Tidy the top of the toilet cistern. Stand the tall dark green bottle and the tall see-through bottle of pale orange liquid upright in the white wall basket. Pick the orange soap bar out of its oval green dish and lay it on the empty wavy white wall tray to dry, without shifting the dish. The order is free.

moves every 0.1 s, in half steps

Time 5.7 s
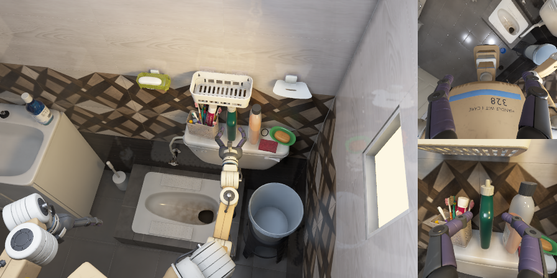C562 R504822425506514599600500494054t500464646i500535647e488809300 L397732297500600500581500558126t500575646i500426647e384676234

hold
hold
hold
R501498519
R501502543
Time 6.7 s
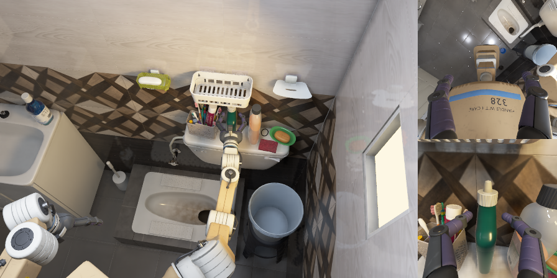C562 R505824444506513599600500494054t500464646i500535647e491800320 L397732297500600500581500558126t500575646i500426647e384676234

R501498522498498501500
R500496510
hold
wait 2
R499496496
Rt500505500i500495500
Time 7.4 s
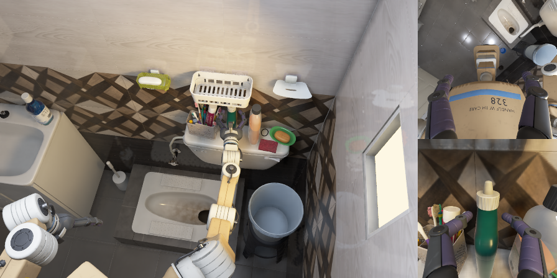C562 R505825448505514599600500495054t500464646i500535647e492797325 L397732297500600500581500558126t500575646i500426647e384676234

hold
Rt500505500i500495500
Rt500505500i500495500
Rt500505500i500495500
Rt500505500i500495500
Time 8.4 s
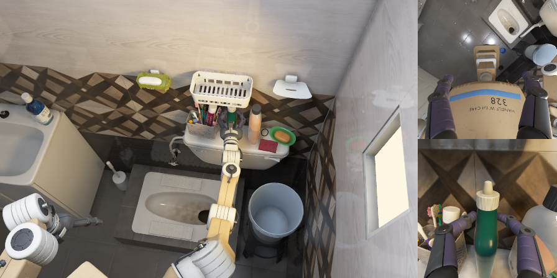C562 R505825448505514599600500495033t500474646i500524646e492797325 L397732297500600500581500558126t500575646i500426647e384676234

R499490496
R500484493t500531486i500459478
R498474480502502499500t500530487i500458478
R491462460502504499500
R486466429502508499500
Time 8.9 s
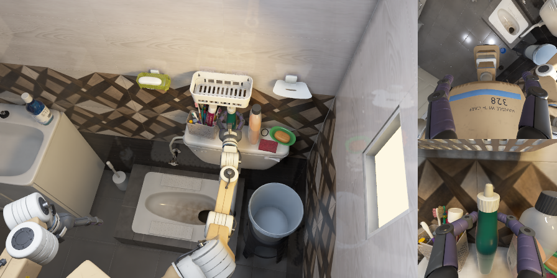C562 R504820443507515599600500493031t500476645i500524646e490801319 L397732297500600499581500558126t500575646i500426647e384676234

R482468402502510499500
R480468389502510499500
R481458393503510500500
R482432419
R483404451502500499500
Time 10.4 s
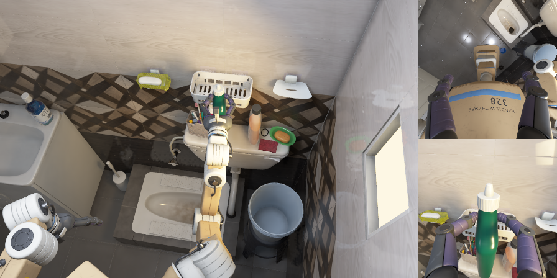C562 R493748418502514599600500498031t500476645i500524646e479798323 L397732297500600500581500558126t500575646i500426647e384676234

R486380498502492499500
R486380500500490500500
R489394515500484500500
R488408535503474500500
R486442554503466500500
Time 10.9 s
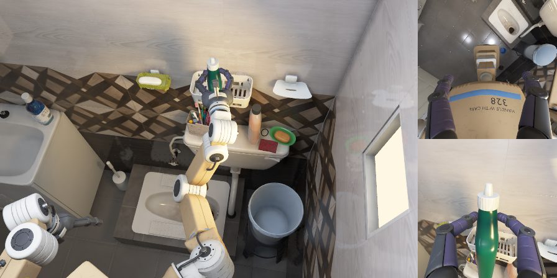C562 R490724422490515598599500510031t500476645i500524646e467772342 L397732297500600500581500558126t500575646i500426647e384676234

R485472562501460502500
R487492568500460500500
R490500569502460499500
R491502567502462499500
R490500566501462502500
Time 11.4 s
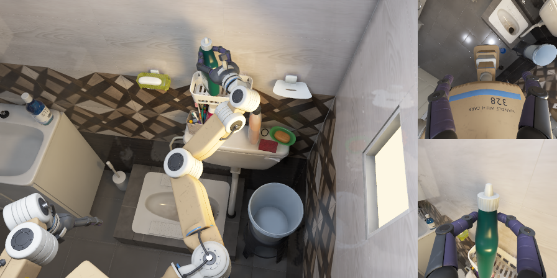C562 R486722441455514588589499546031t500476645i500524646e466743350 L397732297500600500581500558126t500575646i500426647e384675234

R492500557501466502500
R493500542500474500500
R495500521500486500500
hold
hold
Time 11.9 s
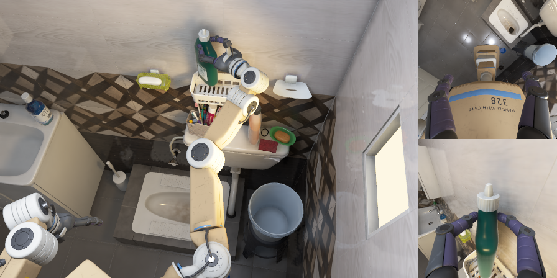C562 R484723451438514577578500563031t500476645i500524646e483735353 L397732297500600500581500558126t500575646i500426647e384675233

R498496494
hold
R501502494
R500524493502500503500
R500548490505500507500
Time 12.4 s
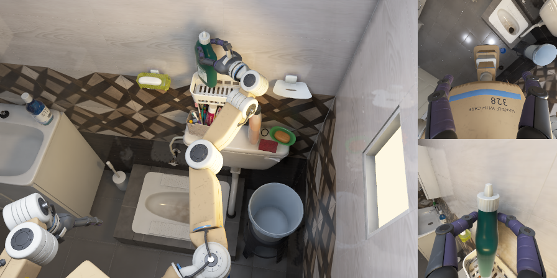C562 R484725451438513577578500562031t500476645i500524646e482737353 L397732297500600500581500558126t500575646i500426647e384675234

R500568490
R499578491e500544500
R498564494
R499544496
R500526493
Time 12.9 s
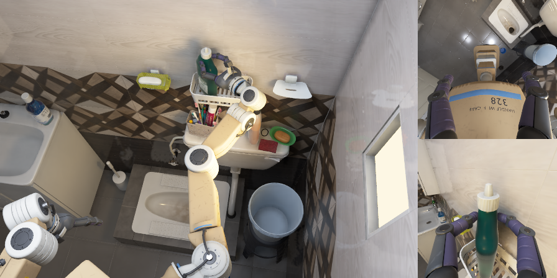C562 R484744451438511578578501562031t500476645i500524646e479746353 L397732297500600500581500558126t500575646i500426647e384675234

R500514493
R498504494
R498498494
hold
hold
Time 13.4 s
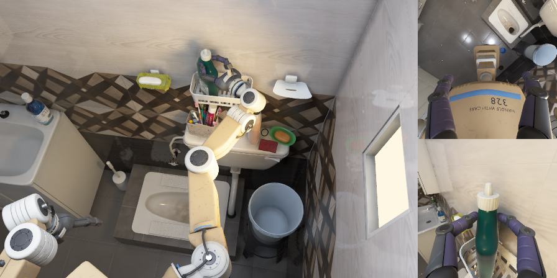C562 R484745451438511578578501562031t500476645i500524646e480747353 L397732297500600500581500558126t500575646i500426647e384675234

R499496496
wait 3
Rt500524490i500463482
Rt500511497i500483495
Rt500499500i500501500
Rt500497500i500503500
Rt500496500i500504500
Rt500486500i500514500
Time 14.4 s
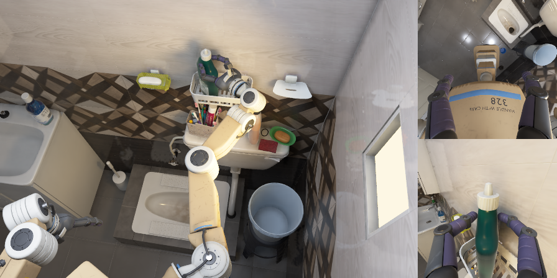C562 R484745451438511578578501562037t500473645i500527646e480747353 L397732297500600500581500558126t500575646i500426647e384675234

Rt500485500i500516500
Rt500489500i500512500
Ri500505500
hold
R500496493
R514496475500506500500
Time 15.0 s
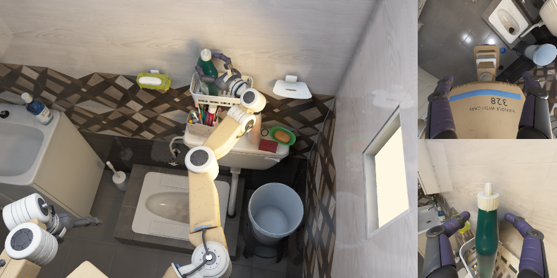C562 R484745451438511578578501562065t500459646i500541647e480747353 L397732297500600500581500558126t500575646i500426647e384675234

R533498453500516500500
R542498434500526500500
R545496424500534500500
R541496430499536498500
R537498437497538500500
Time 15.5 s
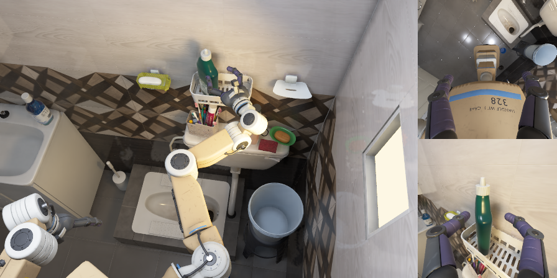C562 R495746436459511590591501541065t500459646i500541647e463745349 L397732296500600500581500558126t500575646i500426647e384675234

R532498445497540500500
R529496448497540500500
R527496449498540497500
R526496450499540498500
R525496455500536500500
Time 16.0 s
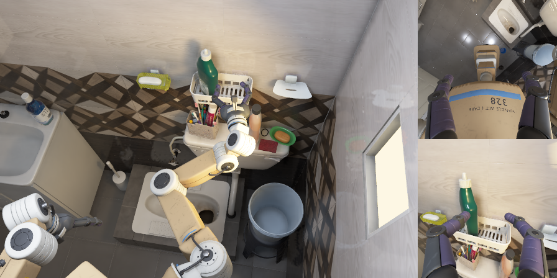C562 R503746424490514598600500510065t500459646i500541647e453766339 L397732297500600500581500558126t500575646i500426647e384676234

R518494463502528499500
R507496475502516499500
hold
hold
hold
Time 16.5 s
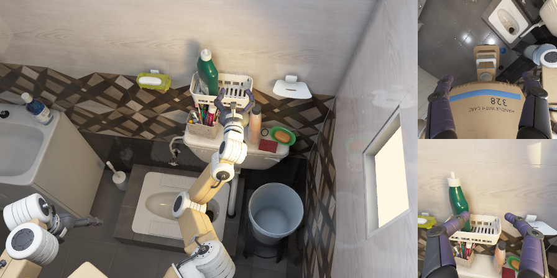C562 R507746418507515599600500493065t500459646i500541647e466786332 L397732297500600500581500558126t500575646i500426647e384676234

hold
hold
hold
R503498493
hold
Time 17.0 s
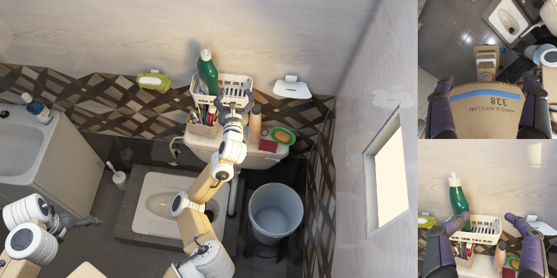C562 R507746418507514599600500493065t500459646i500541647e465786332 L397732297500600500581500558126t500575646i500426647e384676234

hold
hold
hold
R514520495500504500500
R528546498498508501500e505524479
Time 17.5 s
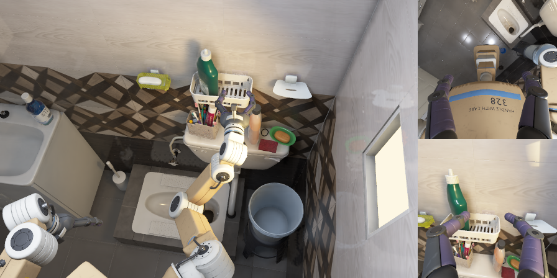C562 R509749418509515599600500491065t500459646i500541647e464786331 L397732297500600500581500558126t500575646i500426647e384676234

R537568496497510500500e500526473
R544584496496510501500e493522473
R542590497496510501500e492516479
R540592498496508501500e503520480
R538594498496504501500
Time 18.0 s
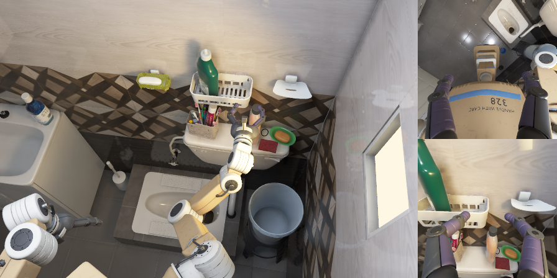C562 R518770418516518597599500483065t500459646i500541647e463791325 L397732297500600500581500558126t500575646i500426647e384676234

R537594496496502501500
R533594499494498499500
R530596501494496499500
R527596500496494501500
R523598501494490502500
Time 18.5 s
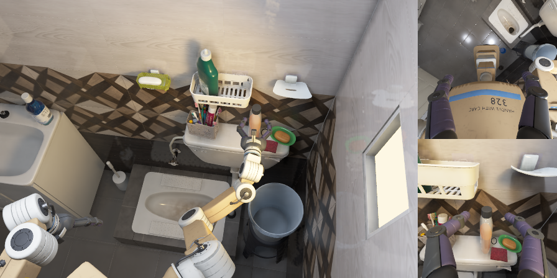C562 R527796419514523596599499485065t500459646i500541647e471797321 L397732297500600500581500558126t500575646i500426647e384676234

R518598502494486502500
R516592501496486501500
R512580499496486501500
R507566500496486501500
R502536499
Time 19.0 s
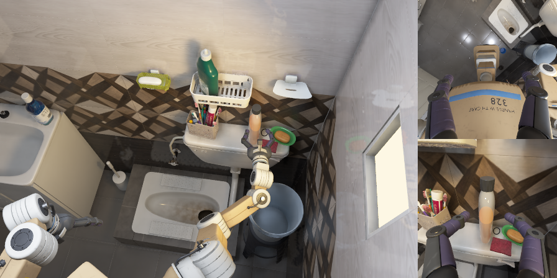C562 R531822421501527596600500499065t500459646i500541647e485801318 L397732297500600500581500558126t500575646i500426647e384676234

R500508497
hold
hold
hold
hold
R499496498
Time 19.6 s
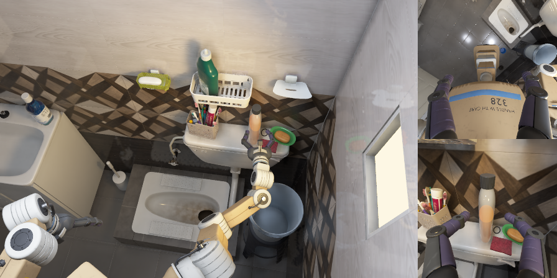C562 R531822421501527596600500499065t500459646i500541647e487802317 L397732297500600500581500558126t500575646i500426647e384676234

hold
hold
hold
R498502518
R497508541500498500500
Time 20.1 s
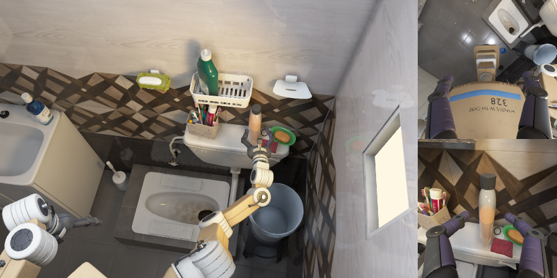C562 R530823424501527596600500499065t500459646i500541647e487801318 L397732296500600500581500558126t500575646i500426647e384676234

R499514562
R500516569
R500514559
R498510546
R499506533
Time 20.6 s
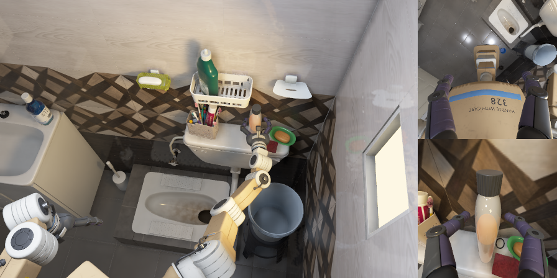C562 R530828440500527596600500500065t500459646i500541647e497793328 L397732297500600500581500558126t500575646i500426647e384675234

R499502523
hold
R499496498
hold
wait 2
R499494496500498500500
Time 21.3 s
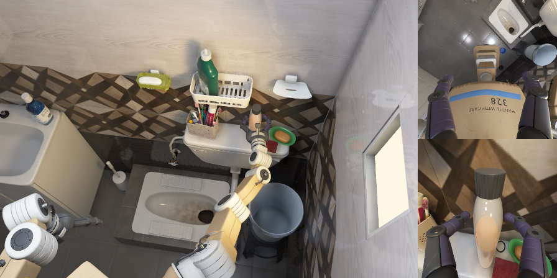C562 R530829443500527596600500500065t500459646i500541647e501790330 L397732297500600500581500558126t500575646i500426647e384675234

Rt500505501i500495500
hold
Rt500505500i500495500
Rt500505500i500495500
Rt500505500i500495500
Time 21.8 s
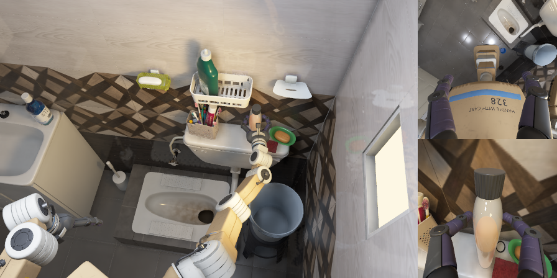C562 R530829443499528596600500501052t500466646i500535647e502790330 L397732297500600500581500558126t500575646i500426647e384675234

Rt500505500i500495500
Rt500505500i500495500
Rt500502500i500495500
Rt500506498i500492498
Rt500518495i500475492
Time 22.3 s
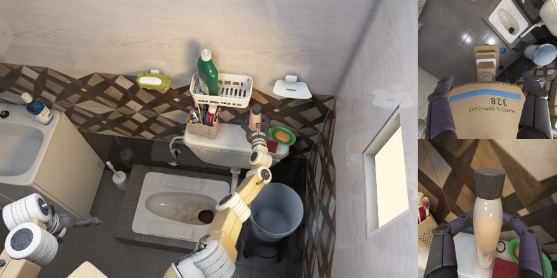C562 R530829443499528596600500501046t500469646i500531647e502790330 L397732297500600500581500558126t500575646i500426647e384675234

Rt500529489i500461483
Rt500531488i500457480
R498492494t500531488i500456480
R498488494
R499478488t500530488
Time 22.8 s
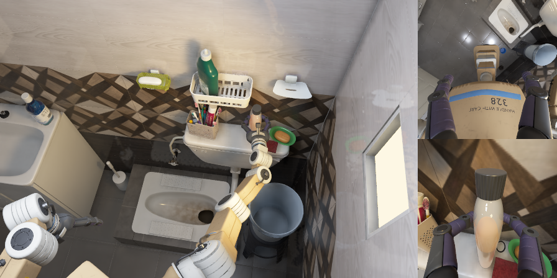C562 R530828443499528596600500501042t500472646i500530646e502790330 L397732297500600500581500558126t500575646i500426647e384675234

R500466476
R501462450502498499500
R502468420502496499500
R505470396502496499500e463538455
R506470388501496502500e472532456
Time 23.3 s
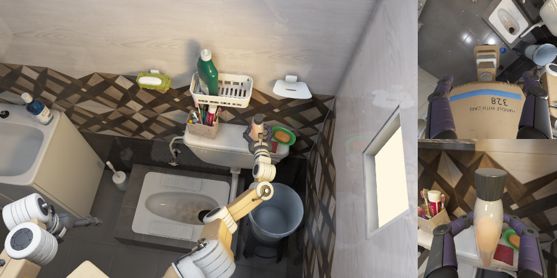C562 R531821425497528596600500503042t500472646i500530646e491799322 L397732296500600500581500558126t500575646i500426647e384675234

R507454402501494502500e489520471
R506428425502492499500
R505406455502492499500e530498501
R502392479500492500500e557494501
R503384493501490502500e582490498
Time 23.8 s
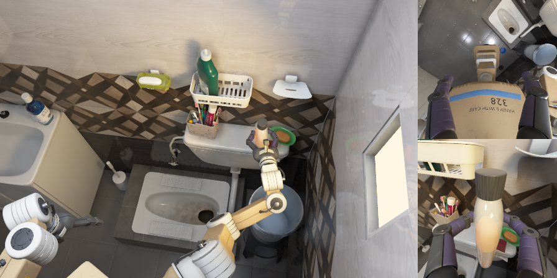C562 R532801411492529596600500508042t500472646i500530646e493801317 L397732297500600499581500558126t500575646i500426647e384676234

R500378497503490500500e599482498
R500382497503490500500e604470498
R500378497503492500500e614456498
R499378496501492502500e616442499
R499380496500490500500e615426500
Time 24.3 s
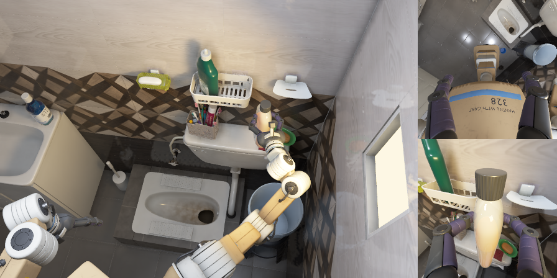C562 R532771411486528595599500514042t500472646i500530646e521793316 L397732297500600500581500558126t500575646i500426647e384675234

R501382494502490499500e606414498
R501378494503492500500e596402498
R499378496501492502500e584394497
R499382496501492502500e566392500
R497382500502492499500e549390504
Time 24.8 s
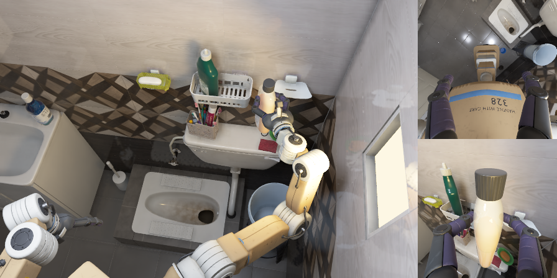C562 R532742411479528594598500522042t500472646i500530646e544767316 L397732297500600500581500558126t500575646i500426647e384675234

R493382505502490499500e532390511
R480402524500486500500e512402521
R461434552501482502500e496416530
R447466574503480500500
R440486584502478499500
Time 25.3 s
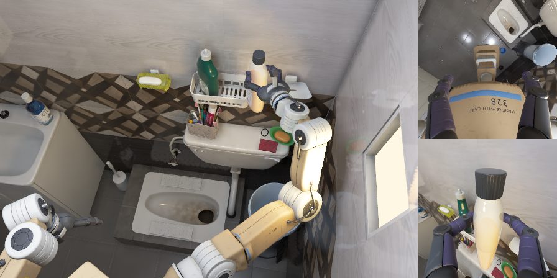C562 R524725422466528590594500535042t500472646i500530646e547742322 L397732297500600500581500558126t500575646i500426647e384675234

R441498586502478499500
R444502584503478500500
R450502575503480500500
R456500563503484500500
R470498541503490500500
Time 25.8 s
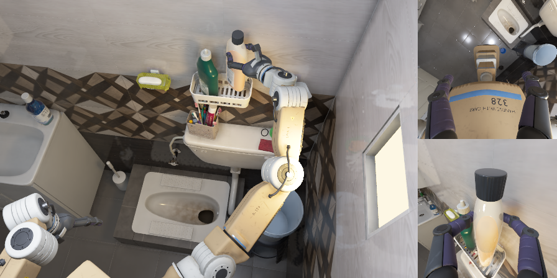C562 R508726446448528581584501554042t500472646i500530646e534722334 L397732297500600500581500558126t500575646i500426647e383675234

R486496515
R500494497502500499500
hold
hold
R497496492
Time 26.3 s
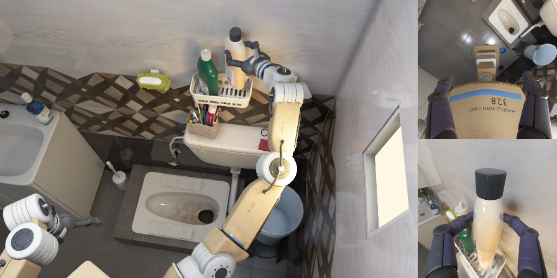C562 R508726448447528580584500555042t500472646i500530646e530720337 L397732296500600500581500558126t500575646i500426647e384675234

hold
hold
hold
hold
R498494487
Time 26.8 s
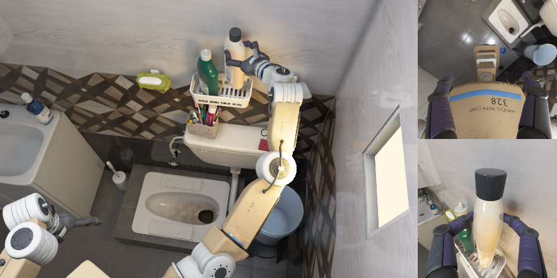C562 R507726448448528580584500555042t500472646i500530646e530720337 L397732297500600500581500558126t500575646i500426647e383675234

R497494485
hold
hold
hold
R495522493499500498500
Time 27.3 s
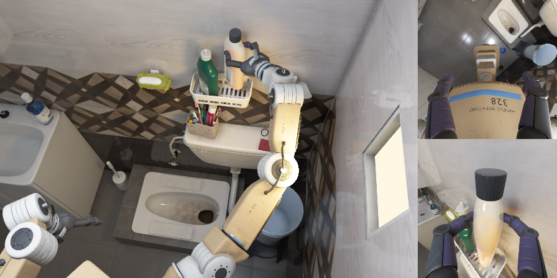C562 R507727447448528580584500555042t500472646i500530646e531721336 L397732297500600500581500558126t500575646i500426647e383675234

R492552496497500500500
R494578495
R498582494500500500500
R501566492
R500546490
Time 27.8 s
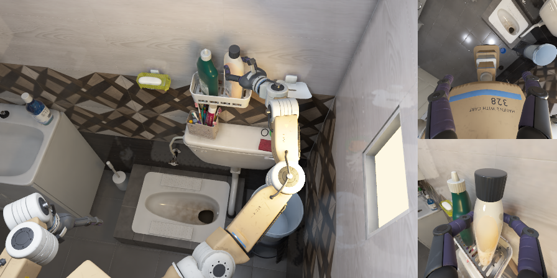C562 R507745448448529580584500554042t500472646i500530646e537731333 L397732297500600500581500558126t500575646i500426647e384675234

R496526491
R497514492
R498504494
hold
hold
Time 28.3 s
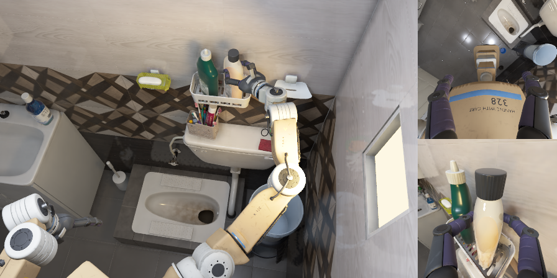C562 R506750447448529580584500555042t500472646i500530646e538734333 L397732297500600500581500558126t500575646i500426647e383675234

R501498494t500523492i500465487
Rt500508498i500487497
Rt500499500i500501500
Rt500497500i500503500
Rt500496500i500505500
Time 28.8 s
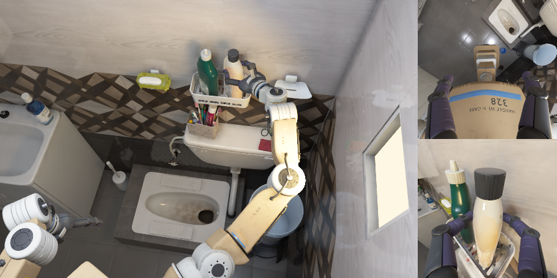C562 R506750447448529580584500555046t500469646i500532646e538733333 L397732297500600500581500558126t500575646i500426647e384675234

Rt500486500i500514500
Rt500484500i500512500
Rt500490500i500508500
Rt500498500i500502500
hold
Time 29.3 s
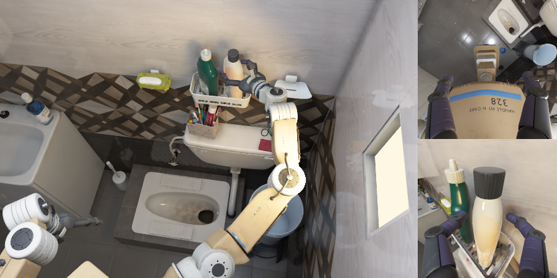C562 R506750447448529580584500555072t500455646i500544646e538734333 L397732297500600500581500558126t500575646i500426647e384675234

R500496490500502500500
R515496470500508500500t500501500
R533496443500516500500
R546494419500520500500e550568435
R555496405501520502500e545582429
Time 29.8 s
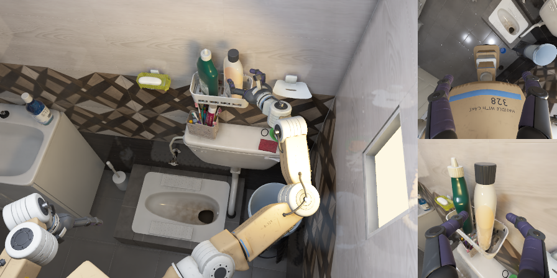C562 R514750435458529586590500544071t500456646i500543646e547742323 L397732297500600500581500558126t500575646i500426647e384675234

R557498401501514502500
R561498406500510500500
R553498419500508500500
R542498434502506499500
R526496460
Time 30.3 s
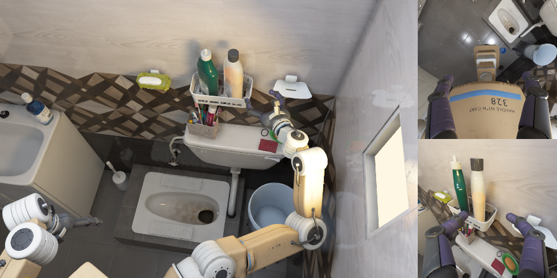C562 R528750414466527590594499535071t500456646i500543646e552759306 L397732297500600499581500558126t500575646i500426647e384676234

hold
R499496496498500501500
hold
hold
hold
hold
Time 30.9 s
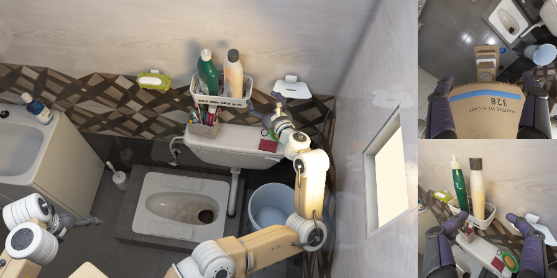C562 R529750414466528590594500535071t500456646i500543646e552760305 L397732297500600500581500558126t500575646i500426647e384676234

R499496498
R496496501
hold
hold
R499496496
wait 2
